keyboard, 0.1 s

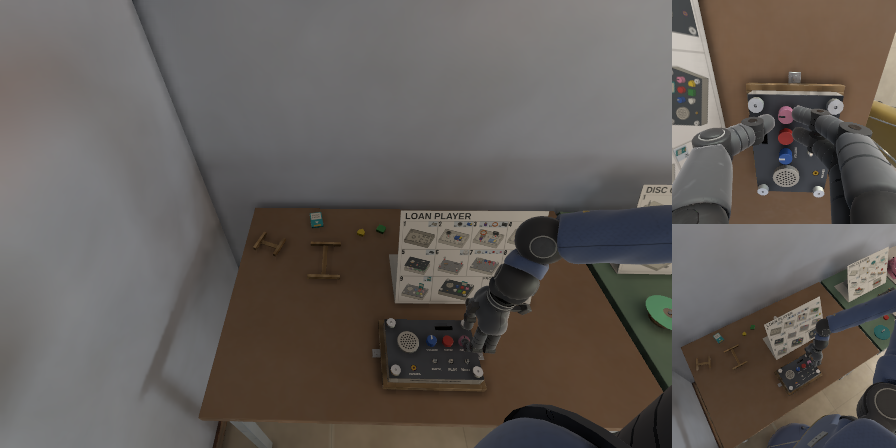R 347 815 359, -3 100 3, -7 2 -100, 22, tips 0 -24 176, 15 19 176, -15 22 178. Base. Camera 923, 0 74 67, 100 1 0

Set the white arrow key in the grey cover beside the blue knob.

> z2
